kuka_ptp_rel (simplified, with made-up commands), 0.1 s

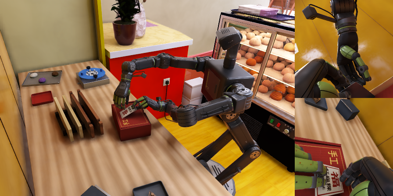R joints 96 7 -87 45 106 -65 -26, 631 20 131, -2 -3 -100, 47 88 -4, 35, tips 15 22 124, 21 72 125, 4 72 125, -13 73 121, -27 74 109. L joints 84 15 -115 103 -23 -108 111, 580 41 124, 92 17 -34, -34 -6 -94, 0, tips 15 -42 124, 24 -53 125, 6 -53 125, -10 -42 56, -22 -42 51. Torso joints 425. Base. Camera 678 1059 820, -14 -84 -52, -99 15 3

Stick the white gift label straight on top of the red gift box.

R: PTP_REL {A1 -0.69, A2 0.83, A3 -0.23, A4 2.00, A5 -0.73, A6 0.94, A7 1.04}
R: GRIP(35.4)
L: PTP_REL {A1 -0.54, A2 -0.18, A3 -0.18, A4 -0.26, A5 -0.40, A6 -0.21, A7 0.16}
L: GRIP(0.2)
